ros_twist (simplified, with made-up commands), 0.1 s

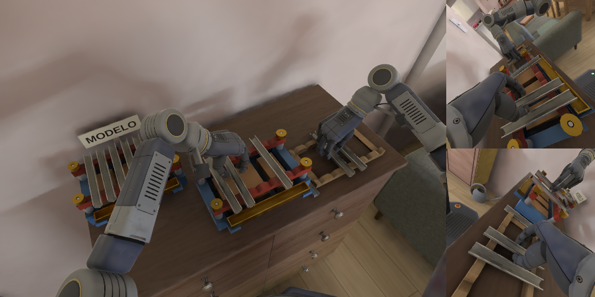R 395 -271 930, 0 4 -100, 9 99 4, 19, tips 15 28 125, 24 61 126, 6 63 125, -10 40 66, -21 39 59. L 451 32 1019, -4 -6 -100, 10 99 -6, 24, tips 16 -27 124, 24 -66 126, 7 -65 126, -10 -42 57, -22 -41 51. Base. Camera 115 224 1588, 56 -28 -78, -53 -85 -7

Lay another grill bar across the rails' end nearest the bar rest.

right_twist: {linear: {x: 0.000, y: 0.000, z: 0.000}, angular: {x: 0.00, y: 0.00, z: 0.00}}
right_gripper: {position: 0.002}
right_thumb: {thumb_x: 0.005, thumb_y: 0.058, thumb_z: -0.015}
right_index: {index_x: -0.007, index_y: -0.023, index_z: -0.011}
right_middle: {middle_x: -0.005, middle_y: -0.029, middle_z: -0.011}
right_ring: {ring_x: 0.000, ring_y: 0.000, ring_z: -0.022}
right_little: {little_x: 0.000, little_y: 0.000, little_z: 0.000}
left_twist: {linear: {x: -0.004, y: 0.001, z: 0.043}, angular: {x: 0.00, y: 0.00, z: 0.00}}
left_gripper: {position: 0.030}
left_thumb: {thumb_x: 0.000, thumb_y: 0.000, thumb_z: 0.000}
left_index: {index_x: 0.000, index_y: 0.000, index_z: 0.000}
left_middle: {middle_x: 0.000, middle_y: 0.000, middle_z: 0.000}
left_ring: {ring_x: 0.000, ring_y: 0.000, ring_z: 0.000}
left_little: {little_x: -0.005, little_y: -0.004, little_z: 0.010}
cmd_vel: {linear: {x: 0.000, y: 0.000}, angular: {z: 0.00}}
